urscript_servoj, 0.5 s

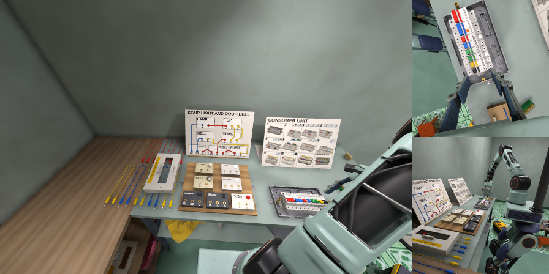R joints 56 43 -6 88 13 62 -152, 319 -412 96, 2 24 -97, 100 -10 -1, 56. Torso joints 351. Base. Camera 5 139 696, 76 4 -65, 5 -100 0
servoj([0.9714, 0.7447, -0.0972, 1.5305, 0.2311, 1.0870, -2.6509])
rq_move(151)
set_torso([0.351])
set_base([0.000, 0.000, 0.0000])

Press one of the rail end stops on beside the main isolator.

servoj([0.9319, 0.8100, -0.2855, 1.3612, 0.3134, 1.1562, -2.1180])
rq_move(146)
